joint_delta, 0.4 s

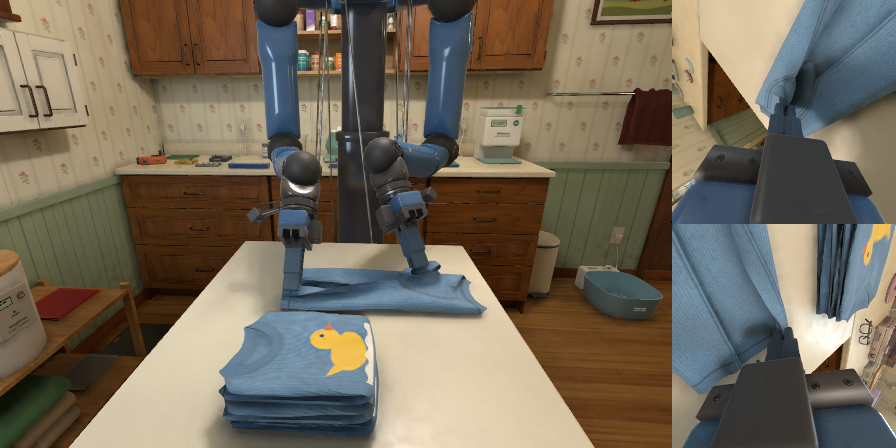R joints -20 -3 100 -13 -61 -69, 540 -99 877, 62 1 -78, 78 2 62, 3. L joints -30 -6 107 -33 -81 -33, 475 123 898, 54 31 -78, -70 -35 -62, 4. Torso joints 748. Base. Camera 1073 35 1180, -94 -10 -33, -10 99 -1

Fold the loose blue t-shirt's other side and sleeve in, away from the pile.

R490473495468572534497 L460479469435528605502 B500500500
